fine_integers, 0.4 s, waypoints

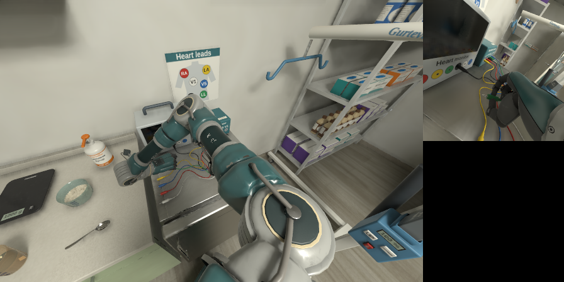R 508 -283 902, 8 -39 -92, -30 -89 35, 0, tips 19 34 106, 21 55 108, 7 45 63, -10 43 56, -22 42 50. Base. Head -53 44. Camera 103 -69 1473, 43 -57 -70, -80 -60 0
50773,-28267,90222,27218,-3905,1927,34,1855,3445,10611,2103,5499,10765,669,4458,6322,-992,4337,5568,-2185,4204,5044,0,0,0,-9243,7717

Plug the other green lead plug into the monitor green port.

53720,-31471,88740,26112,-5690,1538,0,2006,4847,9859,2138,4097,9912,671,4460,6312,-1024,4278,5592,-2128,4158,5073,-13,8,-1,-9234,7717
